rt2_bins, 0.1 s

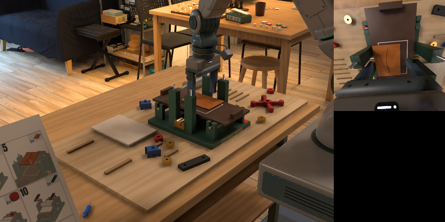R 507 -16 113, 0 0 -100, -1 100 0, 93. Base. Camera -224 935 615, 62 -66 -42, -74 -67 -2

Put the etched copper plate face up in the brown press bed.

0 128 127 125 128 128 128 39 128 128 128
